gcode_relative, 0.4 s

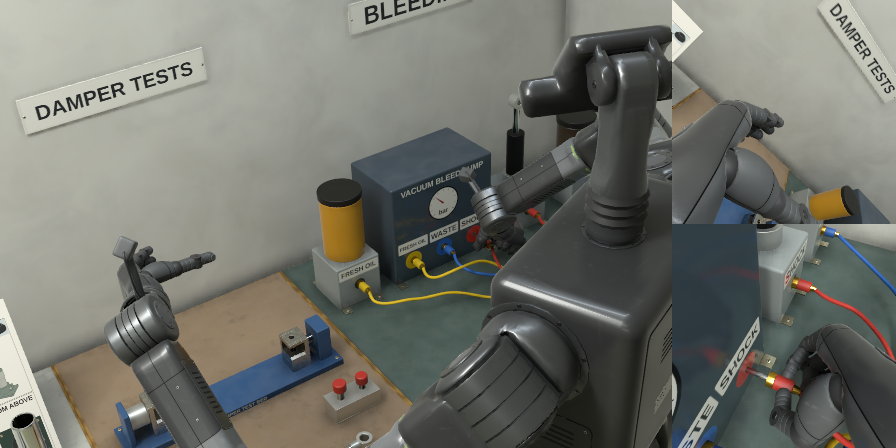R 462 -551 38, 50 -3 -87, -30 -94 -15, 2, tips 17 35 106, 18 59 109, 6 45 63, -10 42 57, -22 42 51. L 589 140 387, 14 -97 -17, -96 -18 21, 96, tips 15 12 123, 21 -106 124, 4 -106 125, -13 -107 122, -28 -104 102. Base. Camera -305 806 1124, 55 -63 -54, -79 -61 -8

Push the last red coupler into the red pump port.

T1 G91 G1 X1.0 Y-0.9 Z-0.3 A0.8 B2.4 C0.5 S0.0
T1 M100 (index) 0.7 -1.6 -1.3
T1 M100 (ring) -0.9 0.8 -1.0
